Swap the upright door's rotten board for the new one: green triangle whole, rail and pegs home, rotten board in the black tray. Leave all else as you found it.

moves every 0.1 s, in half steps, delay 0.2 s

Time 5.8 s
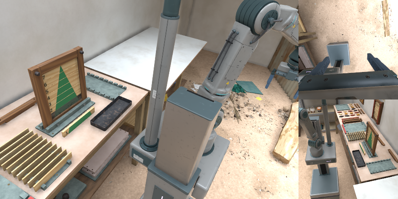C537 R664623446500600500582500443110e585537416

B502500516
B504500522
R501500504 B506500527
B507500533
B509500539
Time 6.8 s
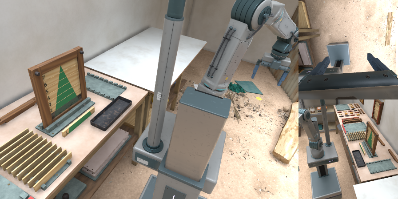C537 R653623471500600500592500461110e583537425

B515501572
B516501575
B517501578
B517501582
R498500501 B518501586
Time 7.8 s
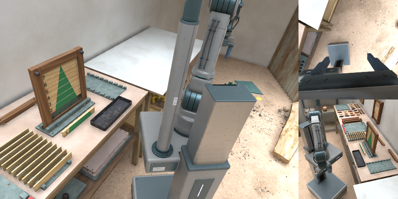C537 R604623526500600500599500516110e570537449

B519502589
B519502588
B519502587
B518502584
B517502581
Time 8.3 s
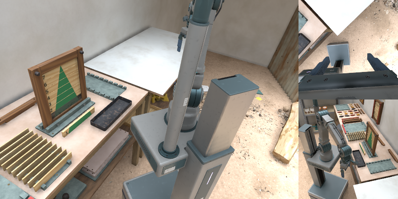C537 R560623544500600500587500550110e553537460

B517502578
B516501574
B515501570
B514501566
B514501562
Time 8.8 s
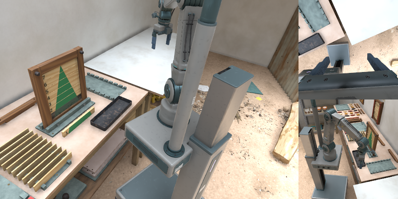C537 R526623546500600500571500570110e542537463

R501500502 B512501556
B511501551
B510501546
B509501540
B507501533
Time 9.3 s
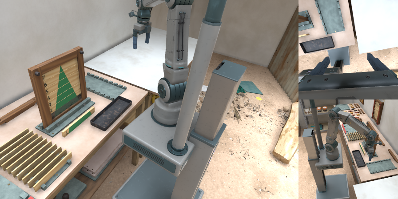C537 R498623542500600500555500584110e530537464

B505501526
B504501520
B503501514
R503500501 B502501508
hold
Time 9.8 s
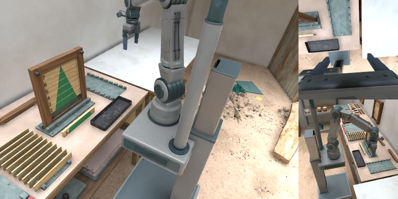C537 R484623537500600500546500589110e524537463

hold
hold
hold
R480496476500500500460 B500500500
R457494450500500500460
R440490429500500500460
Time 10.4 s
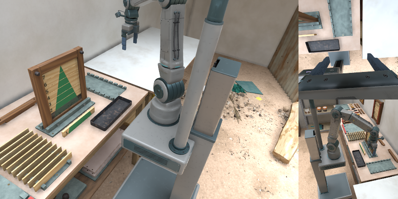C537 R484623537500600500545500589110e524537463

R434490421500500500462
R431490418
R431488418
R429488418
R429488418
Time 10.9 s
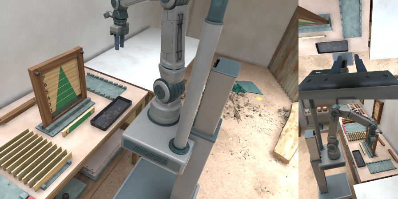C537 R469621520500600500545500589036e525536457

R429490418
R431490418
R431490420
R431488420
R429490418
